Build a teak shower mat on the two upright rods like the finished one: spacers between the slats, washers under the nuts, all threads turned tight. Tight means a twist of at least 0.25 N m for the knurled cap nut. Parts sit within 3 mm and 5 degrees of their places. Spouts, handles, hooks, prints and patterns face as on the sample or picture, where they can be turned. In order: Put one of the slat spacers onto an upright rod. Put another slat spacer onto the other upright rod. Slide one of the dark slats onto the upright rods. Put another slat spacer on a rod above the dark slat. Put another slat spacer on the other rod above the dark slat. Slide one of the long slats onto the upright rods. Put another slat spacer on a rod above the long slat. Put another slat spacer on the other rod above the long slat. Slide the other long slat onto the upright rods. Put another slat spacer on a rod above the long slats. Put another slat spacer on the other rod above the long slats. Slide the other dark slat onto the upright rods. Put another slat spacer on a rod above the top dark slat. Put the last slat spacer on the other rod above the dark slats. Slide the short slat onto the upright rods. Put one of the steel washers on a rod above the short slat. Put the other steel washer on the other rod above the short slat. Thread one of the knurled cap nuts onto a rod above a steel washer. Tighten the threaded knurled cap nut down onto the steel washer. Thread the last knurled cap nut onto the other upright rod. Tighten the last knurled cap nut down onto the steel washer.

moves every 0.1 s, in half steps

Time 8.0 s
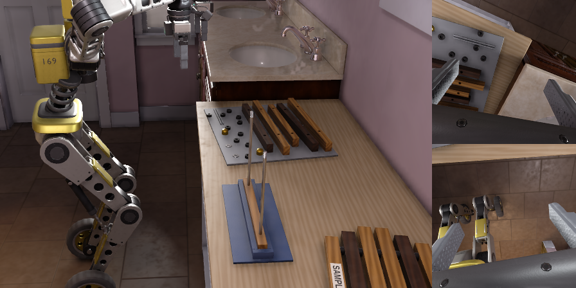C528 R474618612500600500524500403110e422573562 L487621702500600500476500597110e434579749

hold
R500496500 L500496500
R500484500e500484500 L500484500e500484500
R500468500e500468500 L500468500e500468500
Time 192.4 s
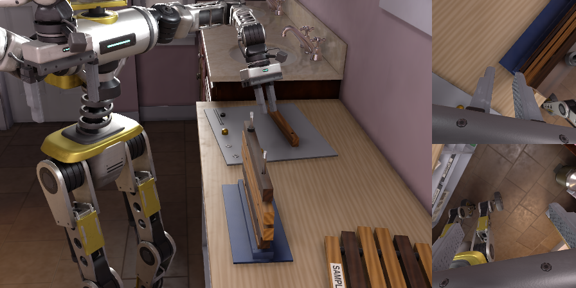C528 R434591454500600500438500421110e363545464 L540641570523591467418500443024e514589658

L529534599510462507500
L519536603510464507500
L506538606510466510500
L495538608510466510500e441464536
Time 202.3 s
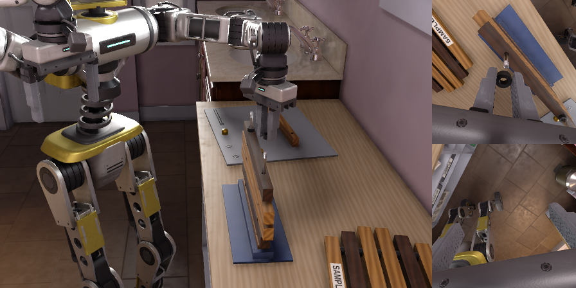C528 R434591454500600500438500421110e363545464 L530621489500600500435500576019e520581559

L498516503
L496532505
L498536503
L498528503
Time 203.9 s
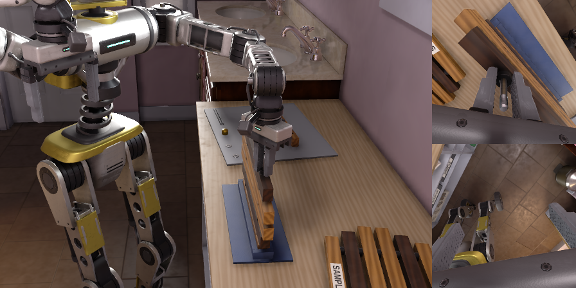C528 R434591454500600500438500421110e363545464 L529644490500600501435500576019e522593561

hold
L500500500500500500515
hold
hold
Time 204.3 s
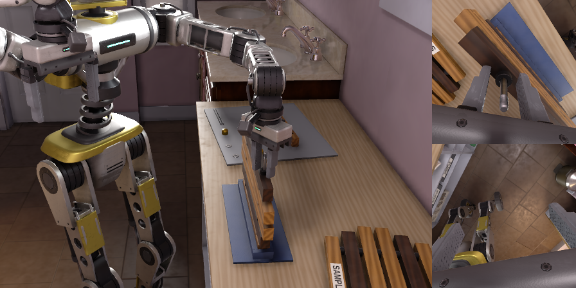C528 R434591454500600500438500421110e363545464 L529644490500600500435500576034e522593561

hold
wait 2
L498480499500500500503
L499458502
L505432511
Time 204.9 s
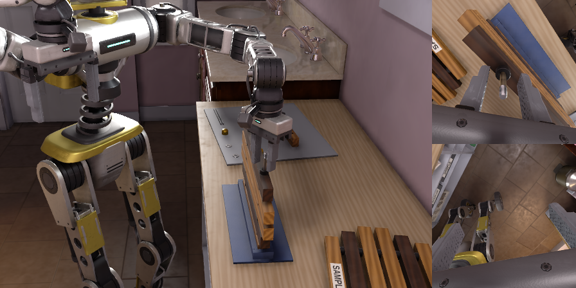C528 R434591454500600500438500421110e363545464 L529638490500600501435500576037e522591561

L512416524500498500500
L522420551499494502500
L533434576500490500500
L540448591500488500500e542468588
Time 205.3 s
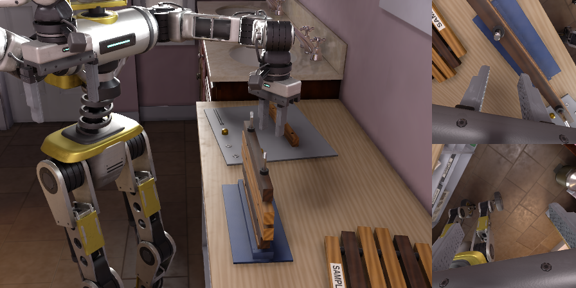C528 R434591454500600500438500421110e363545464 L534621503500600500431501573037e528583571

L539456596500488500500e537460592
L535470600502486501500e530470594
L534480602502484501500e523486597
L535494605502484501500
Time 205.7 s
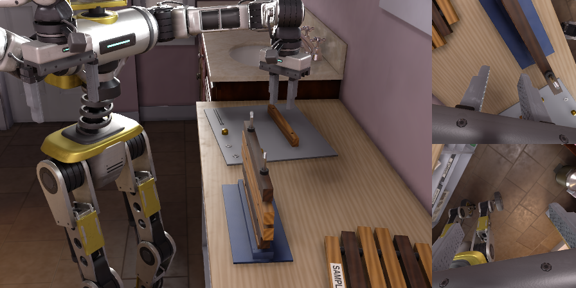C528 R434591454500600500438500421110e363545464 L541616522500600500425500566037e535578592

L533502606502482501500
L531514607500480500500
L527524605500480500500
L527532602502478501500
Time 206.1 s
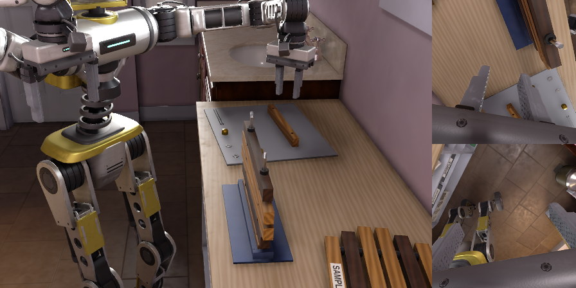C528 R434591454500600500438500421110e363545464 L548619548500600499415500553037e536581614

L527540599502478501500
L525546598500478500500
L521550597500478500500
L519554596502478501500
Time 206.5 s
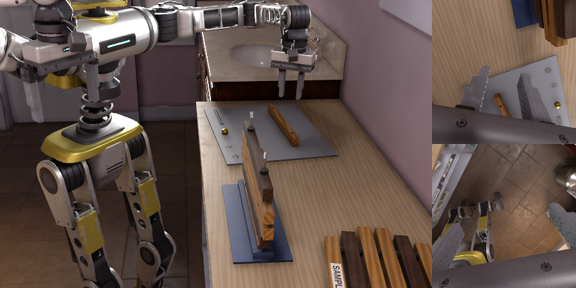C528 R434591454500600500438500421110e363545464 L553629569500600499407500538037e531585634

L518558593502478501500
L518560590500478500500
L520560591501478498500
L520560591500478500500
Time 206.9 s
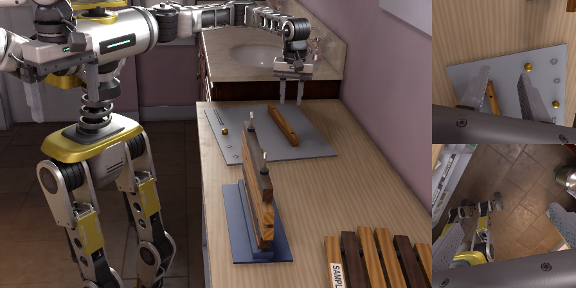C528 R434591454500600500438500421110e363545464 L557642589500600500402500522037e522588650

L518560590500478500500
L518560593500478500500
L518560593500478500500
L518560593500478500500
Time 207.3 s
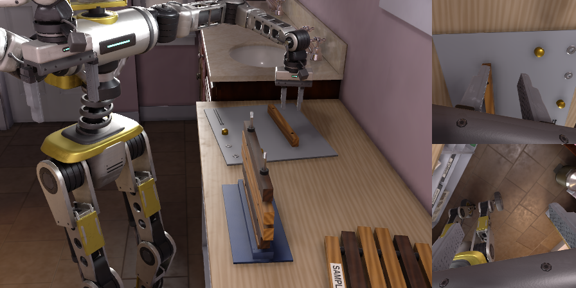C528 R434591454500600500438500421110e363545464 L561656609500600500400500505037e513588660

L518560590501478498500
L518560590501478498500
L518556587500478500500
L516550576500482500500
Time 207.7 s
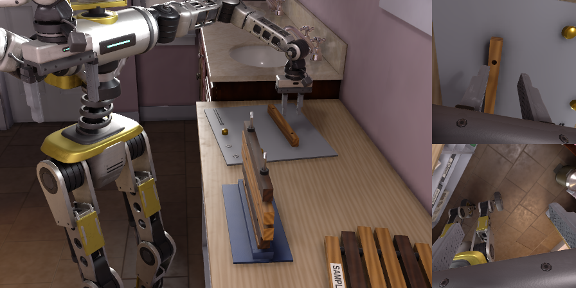C528 R434591454500600500438500421110e363545464 L565668629500600500401500489037e508587664

L512542561500486500500
L508528543500490500500
L505516526501492498500
L502508514
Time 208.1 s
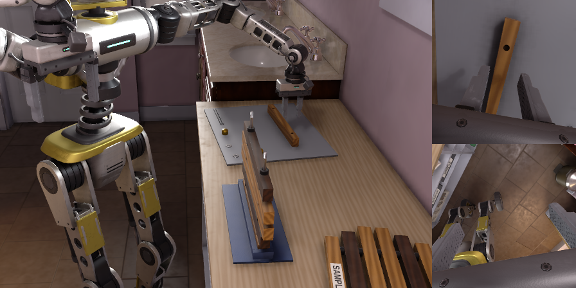C528 R434591454500600500438500421110e363545464 L567674637500600500402500482037e508587664

L502504507
hold
hold
hold
L495504514
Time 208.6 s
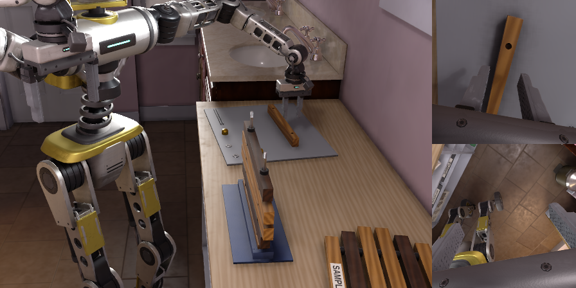C528 R434591454500600500438500421110e363545464 L567674638500600500402500481037e508587664

L494508532
L489514556
L487516572
L484520583
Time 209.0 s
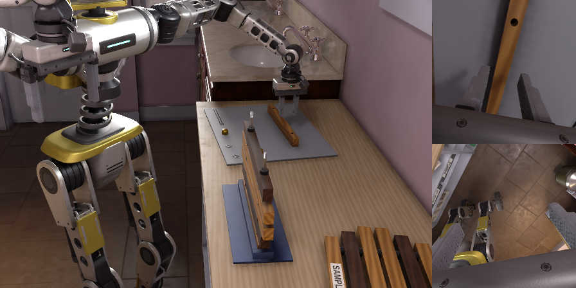C528 R434591454500600500438500421110e363545464 L565677649500600500402500482037e505586666

L484522585
L487526572
L490532554
L494540528
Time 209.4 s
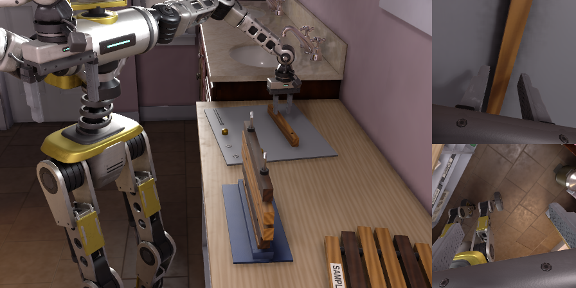C528 R434591454500600500438500421110e363545464 L562683664500600500402500482037e503585667

L500544510
L502536501
L500522500
L498510499
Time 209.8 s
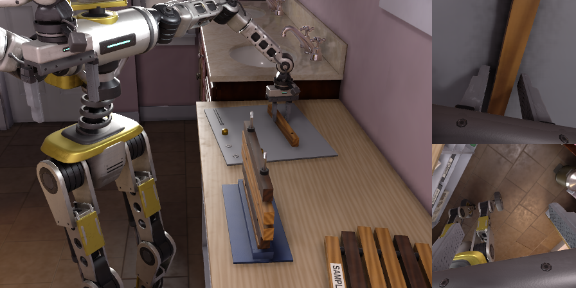C528 R434591454500600500438500421110e363545464 L562690665500600500402500482037e507588665

L500506500
hold
hold
hold
